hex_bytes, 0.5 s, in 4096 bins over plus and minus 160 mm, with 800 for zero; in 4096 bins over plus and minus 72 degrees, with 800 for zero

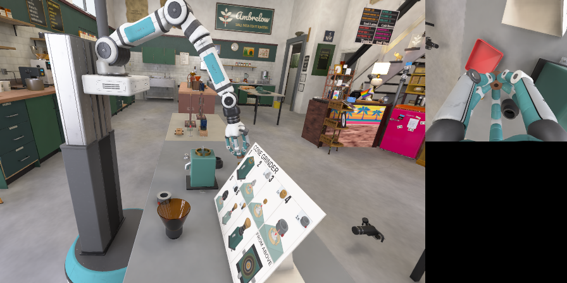R 152 357 876, 28 96 -6, -81 27 53, 18, tips 0 -16 146, 15 -5 146, 11 14 147, -10 14 147, -15 -6 147. Base. Camera 521, 2 33 94, 100 -6 0

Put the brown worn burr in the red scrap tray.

5F3644C0571E84580CFA68008008008008008008008008008008008007F480C800800800800
